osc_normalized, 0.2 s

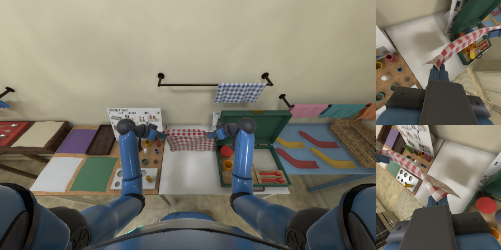R 550 -124 365, 30 57 -77, 65 -71 -27, 6. L 547 139 363, 31 -56 -77, -64 -72 27, 5. Base. Head 0 50. Camera 152 0 961, 62 0 -78, 0 -100 0

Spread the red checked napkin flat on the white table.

[0.017, -0.005, -0.003, 0.000, 0.000, 0.000, 1.00, 0.017, -0.001, -0.003, 0.000, 0.000, 0.000, 1.00, 0.000, 0.000, 0.000, 0.000, 0.000]
